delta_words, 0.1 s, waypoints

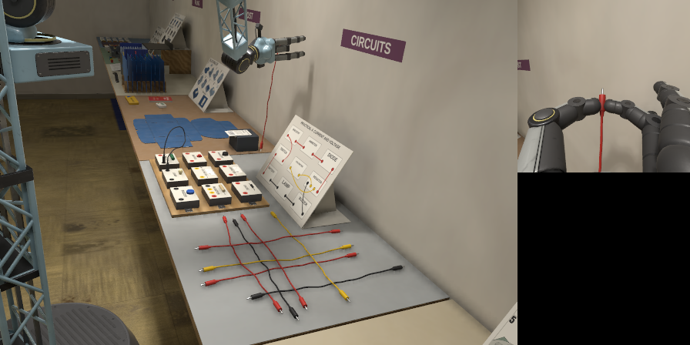R 109 192 1807, 62 -17 76, 78 1 -63, 4, tips 0 -17 158, 30 94 177, 0 11 161, -30 94 177. Base. Camera 712, 3 39 92, 100 -8 0

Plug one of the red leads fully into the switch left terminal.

R right 0 ccw 1 close 3t500508495i500500500m500487492r500500500 B500500500
